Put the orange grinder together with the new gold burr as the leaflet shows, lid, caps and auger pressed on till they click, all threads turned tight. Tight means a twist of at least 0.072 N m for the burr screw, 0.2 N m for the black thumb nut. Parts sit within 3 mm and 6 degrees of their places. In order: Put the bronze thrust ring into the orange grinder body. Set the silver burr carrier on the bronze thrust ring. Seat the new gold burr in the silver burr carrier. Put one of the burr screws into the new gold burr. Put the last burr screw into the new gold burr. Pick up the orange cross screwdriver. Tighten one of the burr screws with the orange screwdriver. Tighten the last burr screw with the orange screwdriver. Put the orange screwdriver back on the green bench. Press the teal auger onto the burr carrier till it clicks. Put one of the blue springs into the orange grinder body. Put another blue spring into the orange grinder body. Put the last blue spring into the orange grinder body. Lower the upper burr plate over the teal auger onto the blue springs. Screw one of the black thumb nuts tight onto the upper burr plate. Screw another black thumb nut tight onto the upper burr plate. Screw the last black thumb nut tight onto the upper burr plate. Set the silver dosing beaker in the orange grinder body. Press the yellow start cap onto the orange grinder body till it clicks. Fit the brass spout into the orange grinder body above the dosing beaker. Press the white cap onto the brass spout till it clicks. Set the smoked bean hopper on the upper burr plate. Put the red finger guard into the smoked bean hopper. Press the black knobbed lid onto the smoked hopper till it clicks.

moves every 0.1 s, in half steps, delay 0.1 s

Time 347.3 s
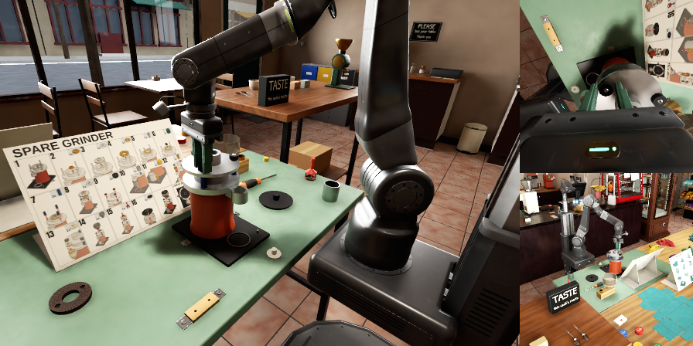C525 R470573407500600500429500570032e544463386

R502498499500388500500
R503498501500388500500
R503500501501396502500
R503500501501434502500
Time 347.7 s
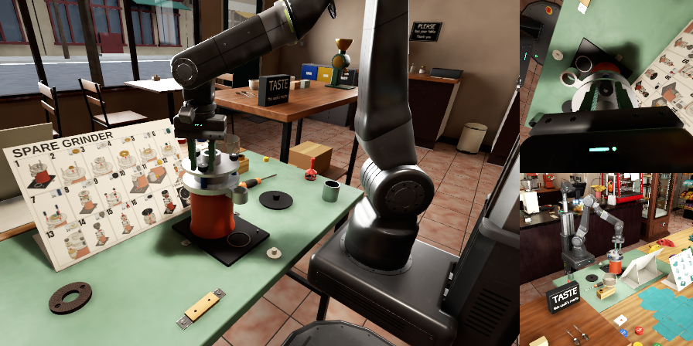C525 R470573407500600500400500493032e544463386

hold
hold
hold
R502498499500500500468
hold
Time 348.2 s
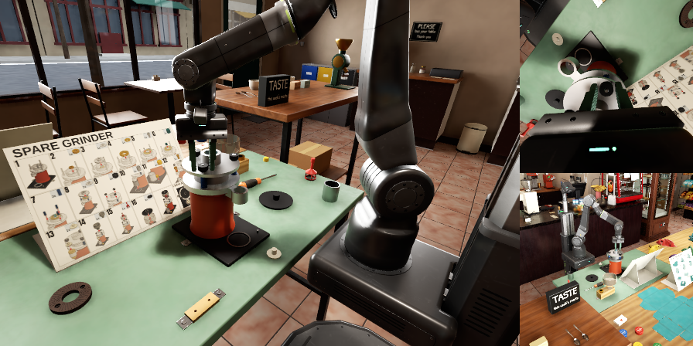C525 R470573407500600500403500474032e544462386

hold
hold
hold
hold
R501500502500526500500
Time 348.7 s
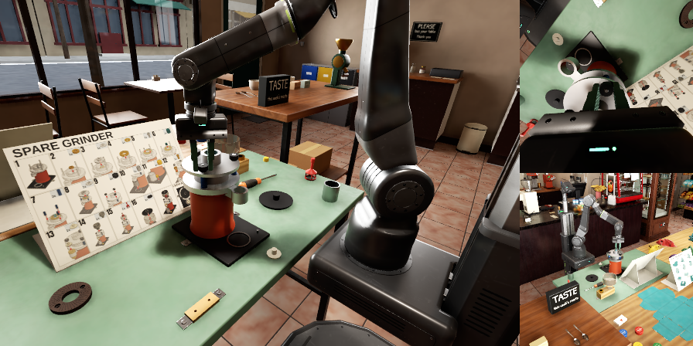C525 R470573407500600500403500474024e544462386

R500498500500574500500
R502498499500606500500
R502498499500614500500
R503498501500614500500
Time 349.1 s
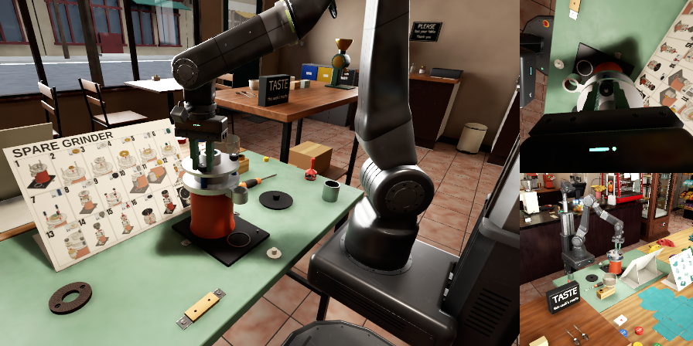C525 R470573407500600500409500542024e544463386

R503498501500614500500
R503498501500616500500
R502498499500616500500
R502498499500616500500
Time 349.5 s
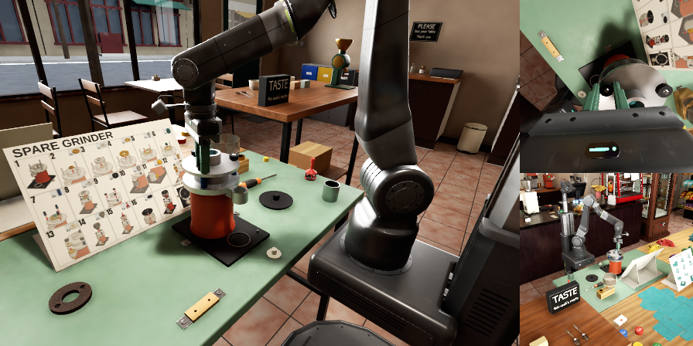C525 R470573407500600500464500593024e544463386

R502498499500616500500
R502498499500614500500
R502498499500614500500
R502498499500616500500
